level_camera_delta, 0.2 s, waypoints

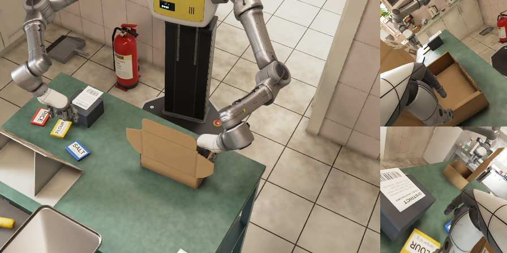R -418 1454 1294, 1 100 1, 96 -1 -27, 54, tips 11 3 134, 16 99 135, 7 47 80, -11 44 71. L 123 1437 1108, -3 100 3, 90 4 -43, 14, tips 15 -29 134, 17 -71 135, 7 -47 81, -11 -44 71. Base. Camera 2362, 4 75 66, 100 -5 0

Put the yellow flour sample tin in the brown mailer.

R480511506501499501501t500500500i500500500m500500500r500500500 L500500500500500500501t500500500i500500500m500500500r500500500 B500500500
